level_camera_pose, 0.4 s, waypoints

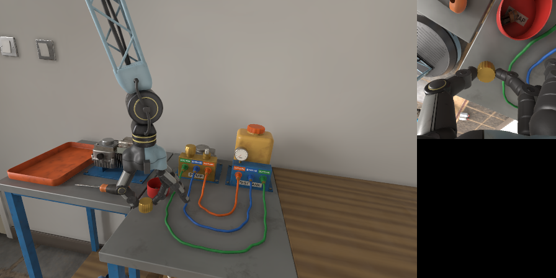R -151 401 532, -1 100 0, 94 0 34, 33, tips 0 -29 175, 30 113 166, 0 27 178, -30 112 167. Camera 457, 3 35 94, 100 -8 0
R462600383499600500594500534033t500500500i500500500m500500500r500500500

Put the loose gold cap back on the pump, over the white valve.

R467581389500600500554500584018t500525490i500487508m500463482r500487508
